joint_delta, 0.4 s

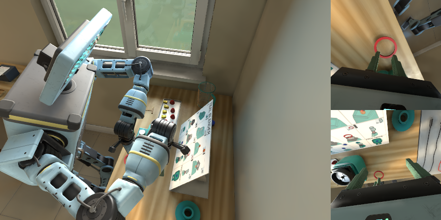R joints 128 43 -98 107 -78 90 -105, 470 -199 250, 1 0 -100, -20 -98 0, 108. L joints 119 -2 -114 113 87 -66 144, 300 -52 73, 1 0 -100, -50 86 0, 34. Torso joints 447. Base. Camera 447 -607 1005, 4 68 -74, 100 -5 1

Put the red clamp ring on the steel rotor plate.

R499500499500499499500500 L485490478489479518507500 B500500500
